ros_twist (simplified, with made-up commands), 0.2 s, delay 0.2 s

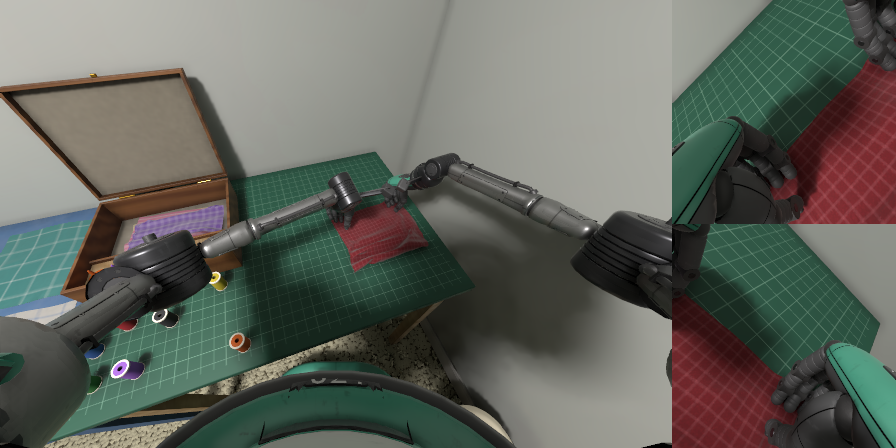R 597 -185 16, -10 -2 -99, 84 53 -9, 14, tips 15 32 124, 21 61 126, 4 61 125, -12 62 122, -27 64 109. L 530 -30 17, -12 -5 -99, -98 -14 12, 15, tips 15 -32 125, 21 -62 125, 4 -62 125, -13 -62 122, -27 -64 109. Base. Head 0 48. Camera 106 0 549, 62 0 -79, 0 -100 0

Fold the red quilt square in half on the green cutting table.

right_twist: {linear: {x: 0.000, y: 0.000, z: 0.000}, angular: {x: 0.00, y: 0.00, z: 0.00}}
right_gripper: {position: 0.018}
right_thumb: {thumb_x: 0.000, thumb_y: 0.000, thumb_z: 0.000}
right_index: {index_x: 0.000, index_y: 0.000, index_z: 0.000}
right_middle: {middle_x: 0.000, middle_y: 0.000, middle_z: 0.000}
right_ring: {ring_x: 0.000, ring_y: 0.000, ring_z: 0.000}
right_little: {little_x: 0.000, little_y: 0.000, little_z: 0.000}
left_twist: {linear: {x: 0.006, y: 0.006, z: 0.001}, angular: {x: 0.00, y: 0.00, z: 0.00}}
left_gripper: {position: 0.017}
left_thumb: {thumb_x: 0.000, thumb_y: 0.000, thumb_z: 0.000}
left_index: {index_x: 0.000, index_y: 0.000, index_z: 0.000}
left_middle: {middle_x: 0.000, middle_y: 0.000, middle_z: 0.000}
left_ring: {ring_x: 0.000, ring_y: 0.000, ring_z: 0.000}
left_little: {little_x: 0.000, little_y: 0.000, little_z: 0.000}
cmd_vel: {linear: {x: 0.000, y: 0.000}, angular: {z: 0.00}}
head: {pan: 0.00, tilt: 0.00}
